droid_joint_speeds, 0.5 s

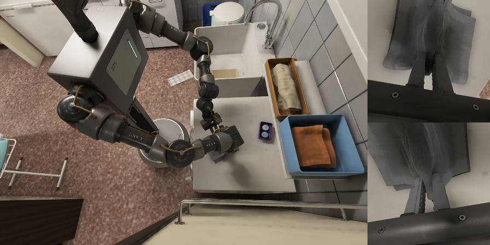R joints 69 12 -89 52 -71 -14 -2, 606 -156 73, 4 4 -100, 77 64 5, 12. L joints 58 8 -92 81 -35 -38 -96, 540 -77 75, 40 -42 -82, -77 -63 -5, 12. Torso joints 924. Base. Camera 546 -422 1042, -20 36 -91, 97 23 -12

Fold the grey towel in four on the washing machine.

[0.10, 0.04, 0.10, 0.10, -0.05, -0.03, 0.14, 0.92, 0.16, 0.04, 0.06, 0.06, -0.17, 0.04, 0.00, 0.91, 0.000, 0.000, 0.000, 0.000]
